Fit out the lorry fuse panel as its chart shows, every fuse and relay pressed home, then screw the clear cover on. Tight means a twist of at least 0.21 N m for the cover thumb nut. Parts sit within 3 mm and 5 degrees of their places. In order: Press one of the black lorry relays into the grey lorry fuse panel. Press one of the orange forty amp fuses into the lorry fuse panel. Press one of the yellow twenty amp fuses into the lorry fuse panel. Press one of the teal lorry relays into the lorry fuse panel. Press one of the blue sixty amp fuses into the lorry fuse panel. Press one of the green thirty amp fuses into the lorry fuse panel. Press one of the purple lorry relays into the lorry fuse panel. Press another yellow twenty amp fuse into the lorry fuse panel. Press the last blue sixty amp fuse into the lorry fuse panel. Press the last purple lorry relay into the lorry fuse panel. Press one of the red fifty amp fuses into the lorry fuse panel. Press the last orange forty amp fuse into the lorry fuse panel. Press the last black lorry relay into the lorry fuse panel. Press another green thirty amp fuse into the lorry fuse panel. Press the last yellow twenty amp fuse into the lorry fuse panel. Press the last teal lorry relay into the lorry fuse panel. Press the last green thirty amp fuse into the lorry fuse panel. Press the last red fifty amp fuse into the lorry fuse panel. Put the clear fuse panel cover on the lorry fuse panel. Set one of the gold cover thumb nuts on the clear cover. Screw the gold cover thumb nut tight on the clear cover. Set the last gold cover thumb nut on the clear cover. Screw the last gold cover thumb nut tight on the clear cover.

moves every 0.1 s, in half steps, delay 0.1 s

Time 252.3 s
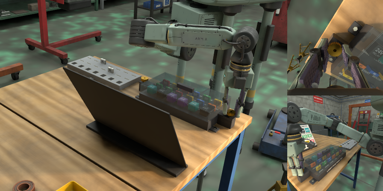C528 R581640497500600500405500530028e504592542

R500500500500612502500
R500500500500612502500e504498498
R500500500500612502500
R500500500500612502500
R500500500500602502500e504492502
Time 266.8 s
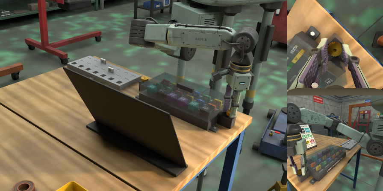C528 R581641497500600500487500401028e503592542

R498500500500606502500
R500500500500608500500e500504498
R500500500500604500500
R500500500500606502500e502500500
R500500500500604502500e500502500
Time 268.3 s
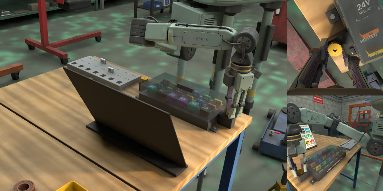C528 R581641497499600501464499593028e504592542

hold
R500500500500544502500
R500500500498582502500
R500500500498562500500
hold
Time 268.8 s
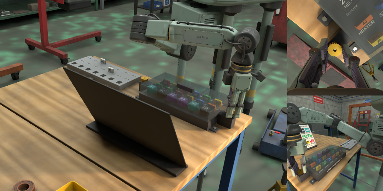C528 R581641497499600500500500600028e504589543

R498500500500506500500
hold
R498500500500504500510
R498500500500502500508
hold
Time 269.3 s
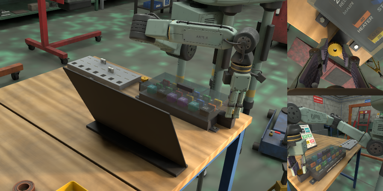C528 R581641497499600500503500600032e504589544

hold
R500498500
R500490500
R500476500
R502454500
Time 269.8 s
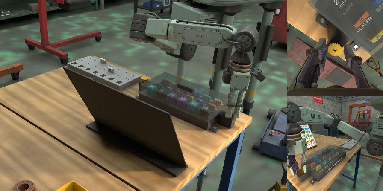C528 R581638497499600500503500600036e504588544

R502434500500500500534
R500422500e519466510
R500420500e521464512
R500430500
R500446500e516490497
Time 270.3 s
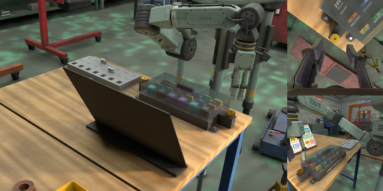C528 R581619497499600500503500600055e509580546

R500464500e511504489
R500480500e507510489
R500490500e505506493
hold
hold
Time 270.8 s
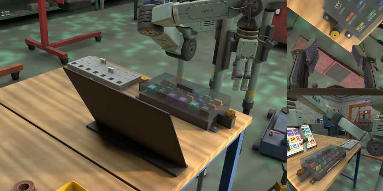C528 R581613497499600500503500600070e510581545

hold
hold
hold
hold
hold
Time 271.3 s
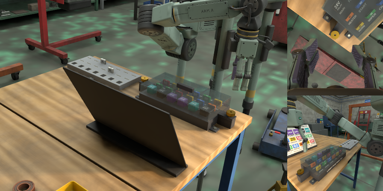C528 R581613497499600500503500600070e510581545

hold
hold
hold
hold
hold
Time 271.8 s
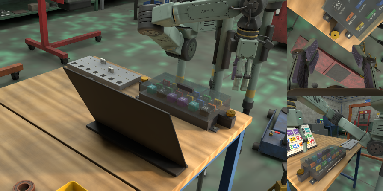C528 R581613497499600500503500600070e510581545

done
